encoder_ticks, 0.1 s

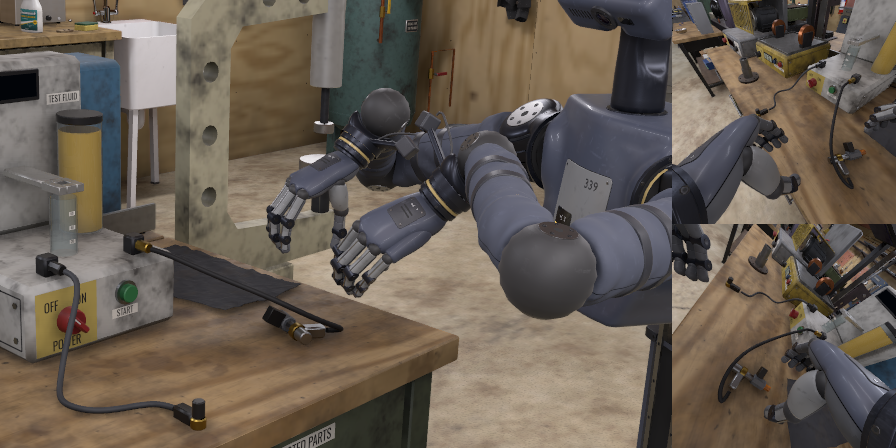R joints 54 57 -38 140 55 -96 51, 440 -207 134, 9 -4 -100, 98 20 8, 70, tips 15 4 125, 21 89 125, 4 89 125, -12 89 122, -27 89 109. L joints 90 30 -80 136 53 -91 130, 421 -15 158, 10 -52 -85, -96 -26 5, 51, tips 15 -14 124, 21 -80 125, 4 -80 125, -12 -80 122, -28 -82 109. Torso joints 677. Camera 884 1305 623, -29 -91 -28, -96 29 5
2662,2698,1614,3640,2675,952,2627,70,15,4,125,21,89,125,4,89,125,-12,89,122,-27,89,109,3074,2389,1136,3594,2646,1012,3528,51,15,-14,124,21,-80,125,4,-80,125,-12,-80,122,-28,-82,109,677

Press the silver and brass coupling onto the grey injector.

done
